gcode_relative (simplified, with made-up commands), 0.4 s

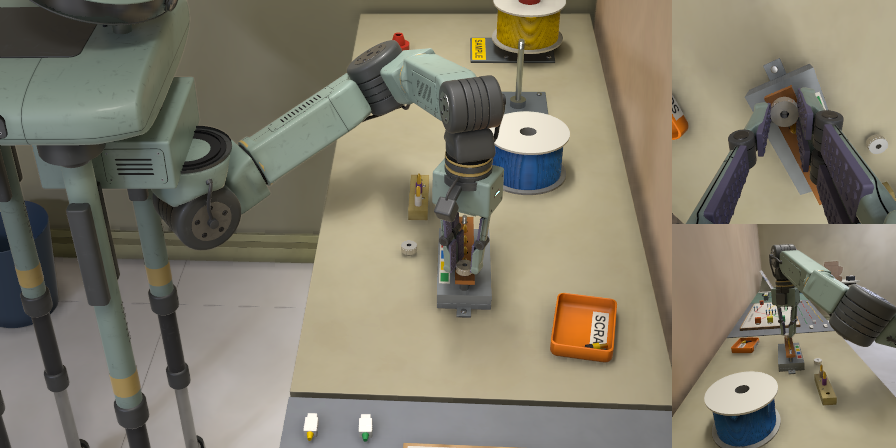R 641 -152 802, 0 0 -100, -90 43 0, 22. Base. Camera 579 -1369 1719, -8 81 -58, 100 7 -4

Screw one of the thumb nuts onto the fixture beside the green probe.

G91 G1 X1.0 Y0.3 Z-0.1 A0.0 B0.0 C-45.8 S12.5
